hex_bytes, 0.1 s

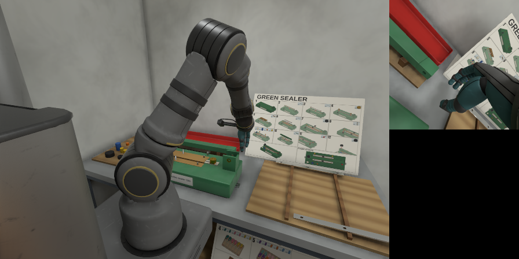R 188 344 723, 1 100 1, 45 -1 89, 33, tips 13 14 105, 20 60 105, 5 61 105. Base. Camera 437, -1 34 94, 100 3 0

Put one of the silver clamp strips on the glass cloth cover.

6DB8508177F88027FFA5680080080080080F80780080F806800800800
